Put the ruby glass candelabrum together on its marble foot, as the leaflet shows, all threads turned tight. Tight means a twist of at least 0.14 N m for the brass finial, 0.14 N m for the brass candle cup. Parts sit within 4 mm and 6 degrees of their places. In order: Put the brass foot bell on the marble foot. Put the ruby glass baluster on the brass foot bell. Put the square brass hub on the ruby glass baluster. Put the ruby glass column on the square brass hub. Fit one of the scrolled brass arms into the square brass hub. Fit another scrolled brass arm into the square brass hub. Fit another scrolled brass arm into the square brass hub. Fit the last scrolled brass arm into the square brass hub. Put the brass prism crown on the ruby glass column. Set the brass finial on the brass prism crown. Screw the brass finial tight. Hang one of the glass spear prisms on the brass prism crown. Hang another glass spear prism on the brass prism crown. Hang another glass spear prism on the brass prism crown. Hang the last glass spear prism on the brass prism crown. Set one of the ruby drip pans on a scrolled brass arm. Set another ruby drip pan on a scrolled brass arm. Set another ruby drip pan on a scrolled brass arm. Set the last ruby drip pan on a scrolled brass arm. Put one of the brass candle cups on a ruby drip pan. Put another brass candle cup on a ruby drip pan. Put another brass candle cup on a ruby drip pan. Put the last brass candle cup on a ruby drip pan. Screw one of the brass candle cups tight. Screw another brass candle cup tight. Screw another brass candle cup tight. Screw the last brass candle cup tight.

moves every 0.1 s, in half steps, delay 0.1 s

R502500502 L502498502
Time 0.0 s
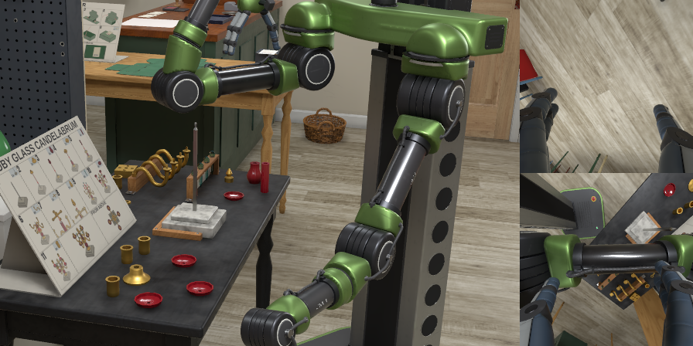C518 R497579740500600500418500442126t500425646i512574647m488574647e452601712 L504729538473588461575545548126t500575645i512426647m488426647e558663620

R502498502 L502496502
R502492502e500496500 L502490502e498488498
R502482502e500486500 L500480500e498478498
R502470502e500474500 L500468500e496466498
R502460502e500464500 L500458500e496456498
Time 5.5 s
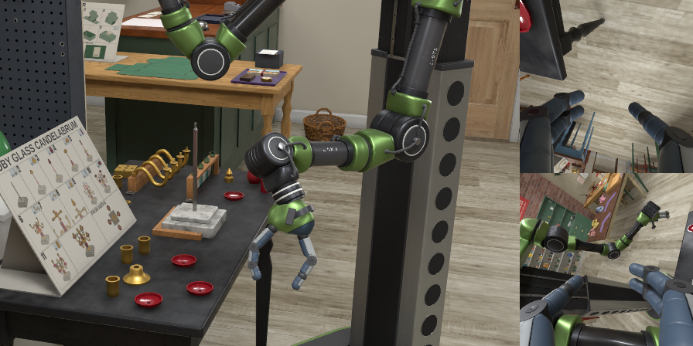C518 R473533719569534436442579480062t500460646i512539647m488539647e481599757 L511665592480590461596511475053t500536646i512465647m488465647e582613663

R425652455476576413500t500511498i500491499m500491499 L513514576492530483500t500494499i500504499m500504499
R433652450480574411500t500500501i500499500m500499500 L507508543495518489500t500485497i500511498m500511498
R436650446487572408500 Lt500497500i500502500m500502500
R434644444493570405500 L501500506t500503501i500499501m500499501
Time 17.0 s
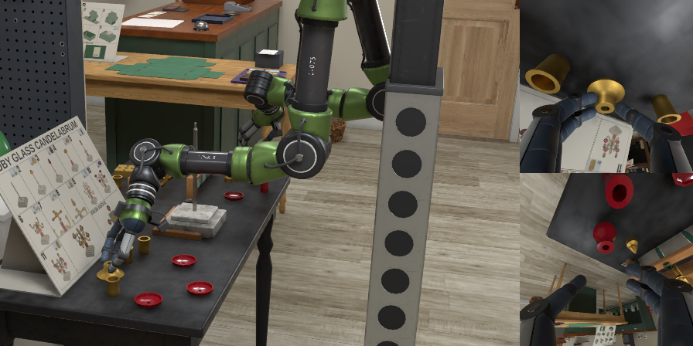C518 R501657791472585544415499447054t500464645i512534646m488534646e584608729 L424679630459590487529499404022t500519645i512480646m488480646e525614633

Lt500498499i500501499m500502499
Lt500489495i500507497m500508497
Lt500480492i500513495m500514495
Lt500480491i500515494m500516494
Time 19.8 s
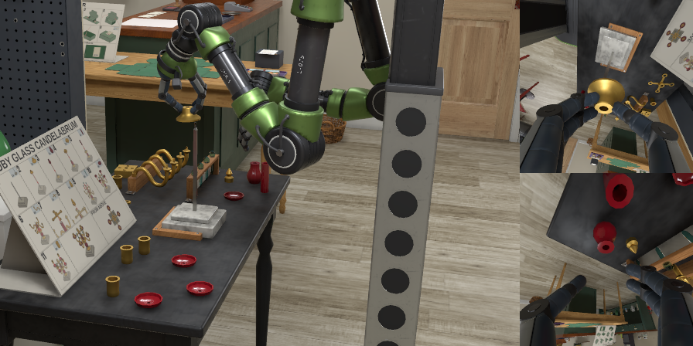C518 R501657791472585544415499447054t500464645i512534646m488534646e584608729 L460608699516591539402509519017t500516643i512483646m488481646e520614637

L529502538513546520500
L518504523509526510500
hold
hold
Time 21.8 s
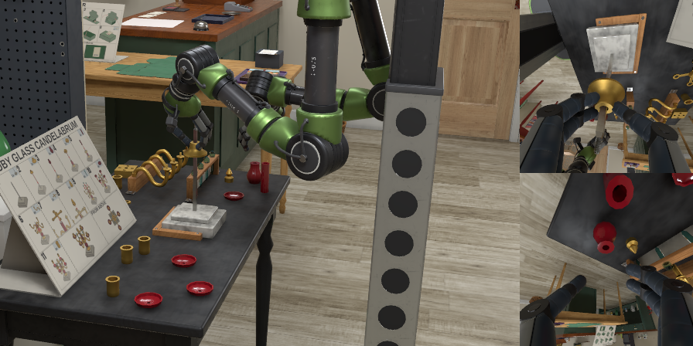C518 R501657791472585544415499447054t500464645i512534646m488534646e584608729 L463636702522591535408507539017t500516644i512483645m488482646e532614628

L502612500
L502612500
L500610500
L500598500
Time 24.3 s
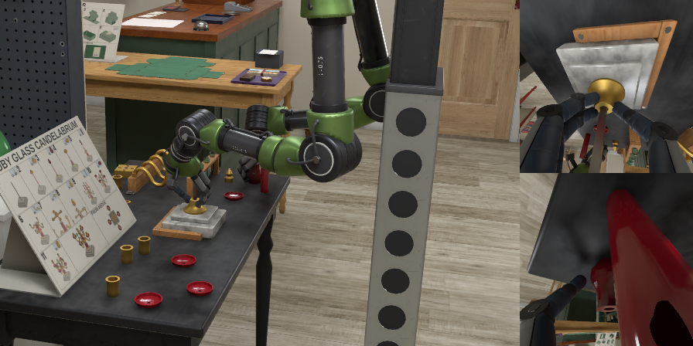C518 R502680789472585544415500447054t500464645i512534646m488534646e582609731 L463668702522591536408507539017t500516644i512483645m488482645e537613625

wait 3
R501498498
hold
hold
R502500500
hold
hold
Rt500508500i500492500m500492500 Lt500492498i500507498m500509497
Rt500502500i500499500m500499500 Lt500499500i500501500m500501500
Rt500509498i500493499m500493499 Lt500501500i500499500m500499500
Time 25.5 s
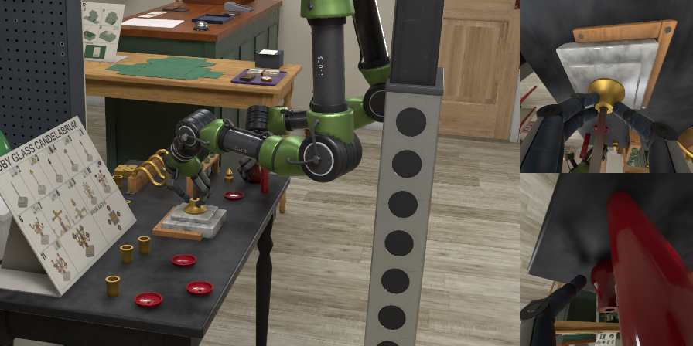C518 R502680789472585544415500447048t500467646i512532646m488532646e582608731 L463668702522591536408507539018t500517644i512483646m488482646e537613625

Rt500505500i500495500m500495500 Lt500503500i500497500m500497500
Lt500504500i500496500m500496500
Rt500498501i500496501m500501501 Lt500507500i500493500m500494500
Rt500506498i500496499m500495499 Lt500507500i500493500m500494500
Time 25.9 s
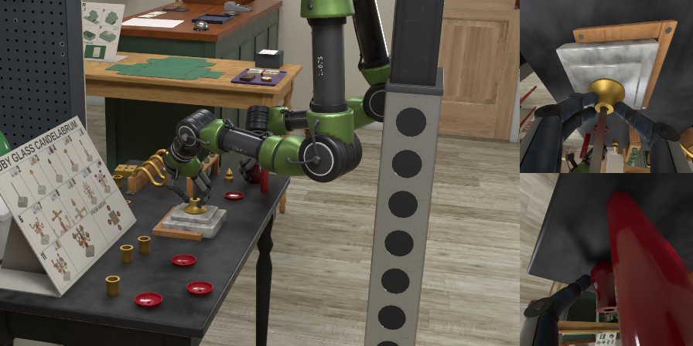C518 R502680789472585544415500447040t500471645i512528647m488528647e582608731 L463668701522591535408507539025t500520644i512479646m488478646e537613625

Rt500515495i500490497m500489497 Lt500506501m500496501
Rt500519494i500488496m500486496
Rt500513496i500490497m500490497 Lt500502501i500499501
R502486500t500514496i500488497m500489497 L500498500
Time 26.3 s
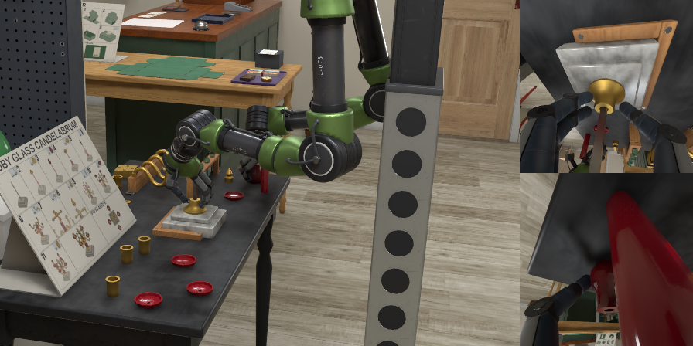C518 R502680789472585544415500447036t500473644i512527646m488527646e582608731 L463668702522591536408507539037t500527645i512473646m488473647e537613625

R501466498500498500500
R495440487502490500500t500515496m500488497
R486418468502476500500
R475406446504464499500t500516495i500486496m500487497 L498492492
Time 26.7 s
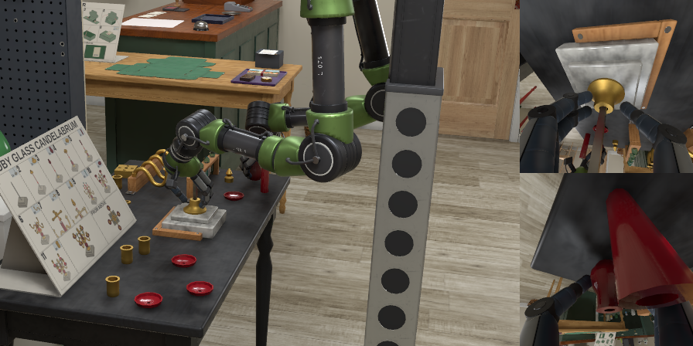C518 R502674788471585544417501445036t500474644i512527646m488527646e585607731 L463668702522591536408507539038t500527645i512473647m488473647e537613625

R469400429504456499500t500518494i500484496m500485496 L493482479
R462402416502452500500t500520494m500484496 L487470464
R458406409502452500500i500483496 L485462452
R455410404500452500500i500483495 L482460441500494498500
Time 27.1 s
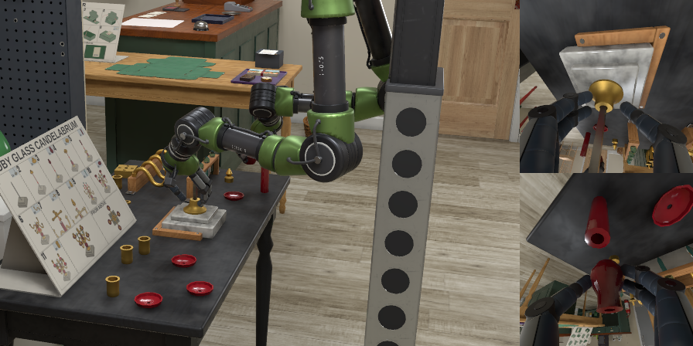C518 R496658777462585537433502426036t500474644i512527646m488527646e592605740 L461665698522591536408507539037t500528645i512473647m488473647e538613625

R453414402500452500500 L480462424496482493500
R453416402500454502500 L478468407495468489500
R452416400500454502500 L478474388492456483500
R454418398500454502500 L479484374490448482500
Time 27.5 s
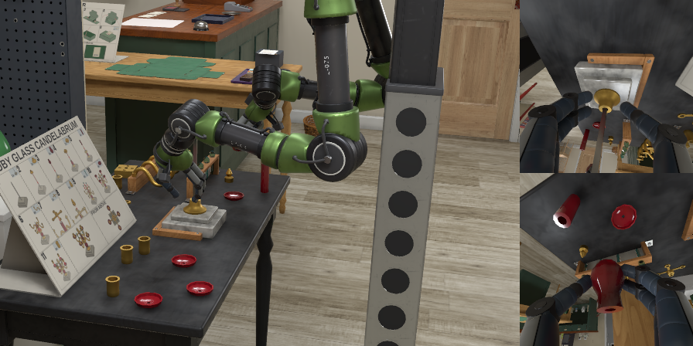C518 R488644760454585526455503411036t500474644i512527646m488527646e589606750 L458659685521590537405511528037t500528645i512473647m488473647e542613626

R454418398500454502500 L481490367490444482500
R454418398502454501500 L481496365488444482500
R454420398502454501500 L483500364488444484500
R454420398502454501500 L485502366489446486500
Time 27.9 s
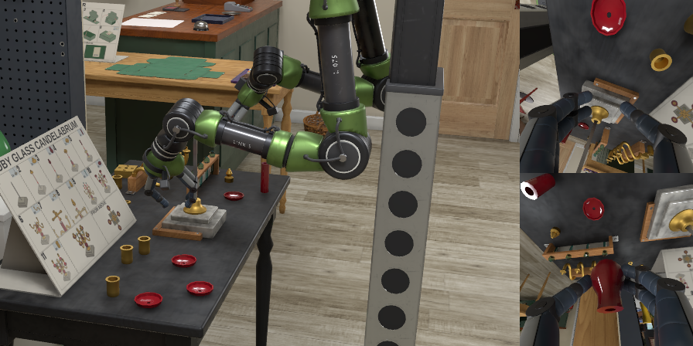C518 R480631743448584514479504402036t500474644i512527646m488527646e579609754 L454657664519590539402522497037t500528645i512473647m488473647e546612630

R455422395500454502500 L488504371489448488500
R457424393500454500500 L493504389490454492500
R458426391498454500500 L496504413490464494500
R458434391498454499500 L499502441493476497500
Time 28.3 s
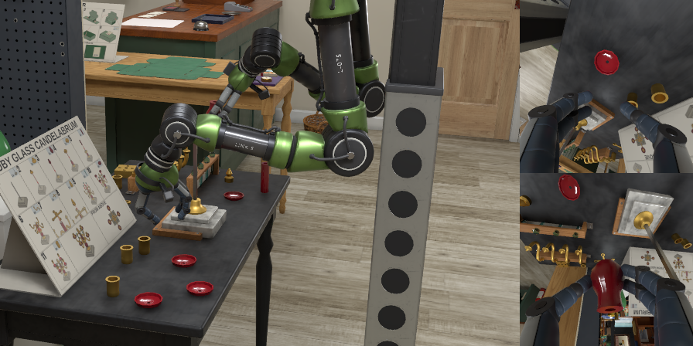C518 R473618726446584501505504400036t500474644i512527646m488527646e565613750 L452658644513591539409527469037t500528645i512473647m488473647e546612635

R462446392495454497500
R469462402495458495500
R477478421495466495500 L501500498498498500500
R485490446495478497500
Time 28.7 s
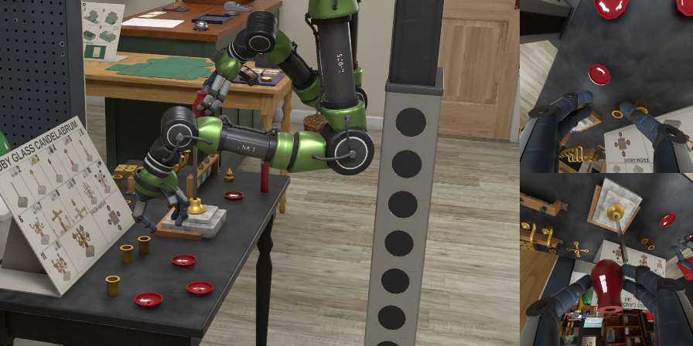C518 R466610708449585486530502405036t500474644i512527646m488527646e553614742 L452658638511592538412527461037t500528645i512473647m488473647e546612635

hold
hold
hold
hold
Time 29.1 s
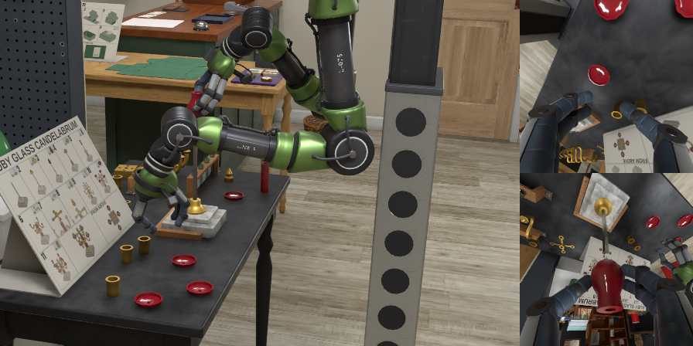C518 R465609703451585481537500407036t500474644i512527646m488527646e551614740 L452658638511592538412527461037t500528645i512473647m488473647e546612635

hold
L502498500
hold
R502500501
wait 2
R500510500499500496500
R498520500500500490500
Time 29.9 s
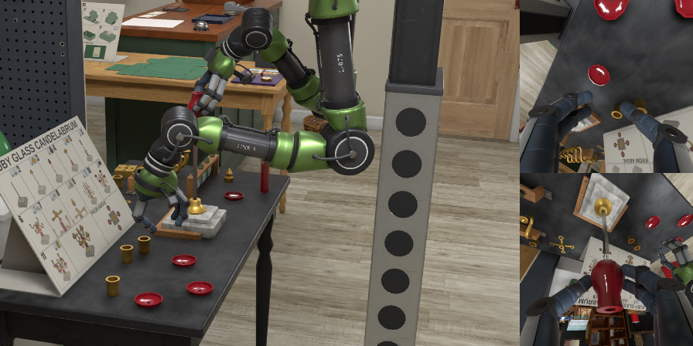C518 R465610703452585481537500407036t500474644i512527646m488527646e552614740 L452658638511592538412527461037t500528645i512473647m488473647e546612635

R498528500
R500532500
R502534500
R502538500
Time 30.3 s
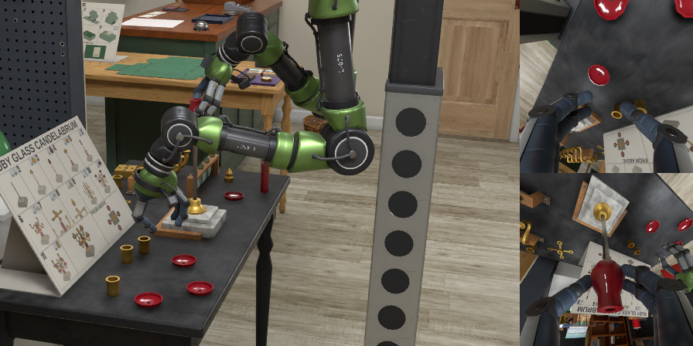C518 R464615703455587481536498407036t500474644i512527646m488527646e552614741 L451658638511592538412527461037t500528645i512473647m488473647e546612635

R502552500
R504572501
R504592501
R504602501i500482494
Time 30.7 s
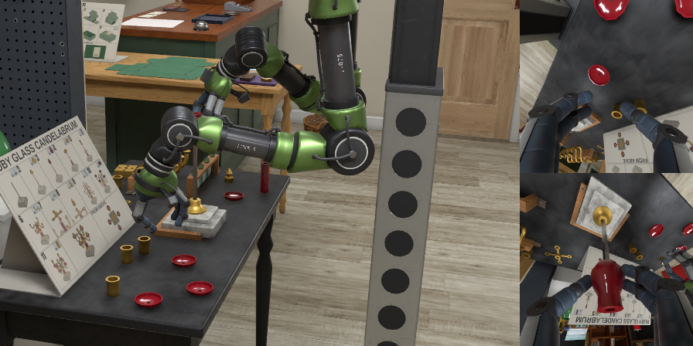C518 R464626703455587481536498407036t500474644i512527646m488527646e557614745 L452658638511592538412527461037t500528645i512473647m488473647e546612635

R504608501498500500500
R504610501
R502610501
R502608501
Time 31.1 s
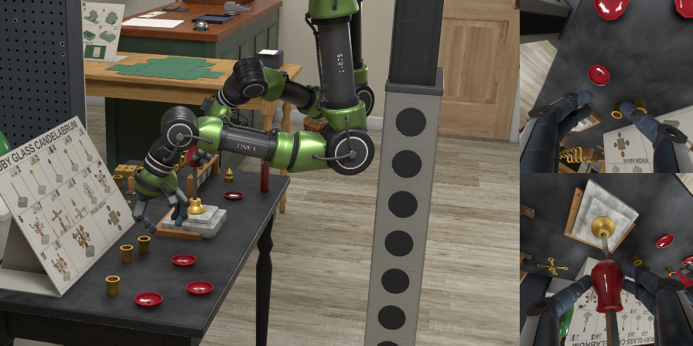C518 R464644703455587480536498407036t500474644i512527646m488527646e562613749 L452658638511592538412527461037t500528645i512473647m488473647e546612635

R504594501
R504578501
R502558501
R502542501
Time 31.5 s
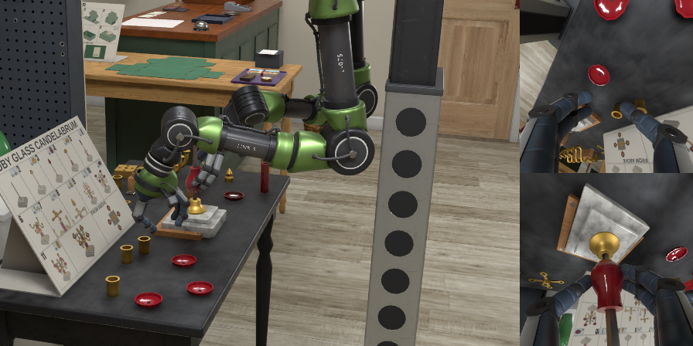C518 R464659703455587480536498407036t500474644i512527646m488527646e564613750 L452658638511592538412527461037t500528645i512473647m488473647e546612635

R502524501
hold
hold
hold
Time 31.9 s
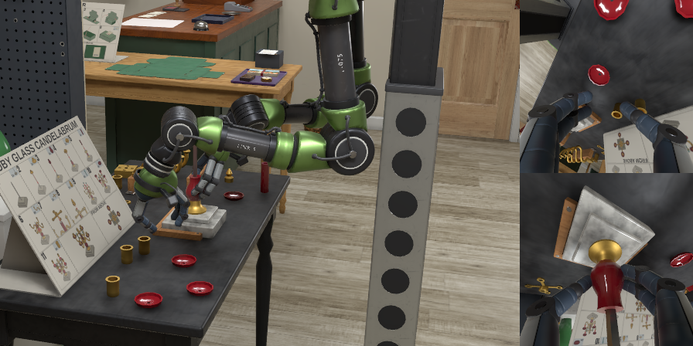C518 R464662703455587480536498407038t500473644i512528646m488528647e564613750 L452658638511592538412527461037t500528645i512473647m488473647e546612635

Rt500510497i500491497m500492498
R502498501t500499500i500499500m500499500
Rt500498500i500501500m500501500
R505496503t500497500i500502500m500502500
R518486508t500497500i500504500m500504500
R534474513t500492500i500508500m500508500
R547462518t500487501i500512500m500514500
R551454525500500500500t500488501m500513500
